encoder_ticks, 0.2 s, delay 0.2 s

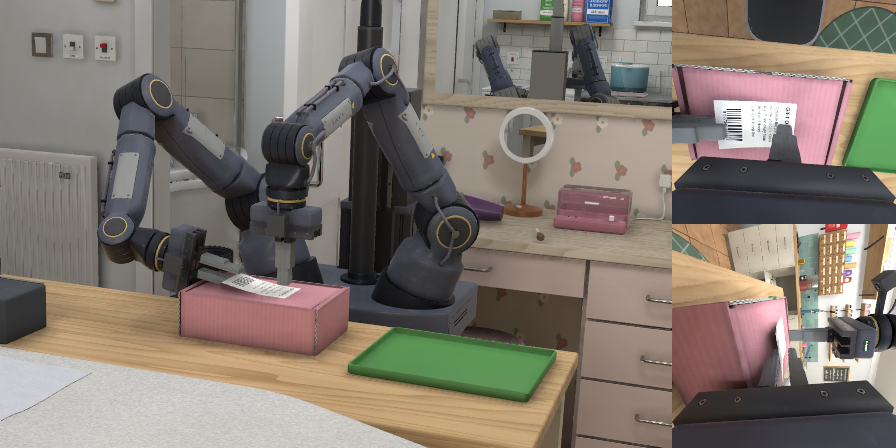R joints 16 42 10 96 57 69 -43, 492 -54 95, 0 98 -18, 0 18 98, 12. L joints -59 49 -55 81 20 72 7, 490 37 102, 0 0 -100, 0 100 0, 0. Torso joints 435. Base. Camera 2134 716 567, -92 -33 -21, -34 94 3
2234,2526,2167,3137,2700,2836,1562,12,1382,2603,1425,2966,2271,2872,2127,0,435,0,0,2048

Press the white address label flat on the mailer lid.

2234,2526,2167,3137,2700,2836,1562,12,1386,2608,1431,2978,2274,2854,2124,0,435,0,0,2048
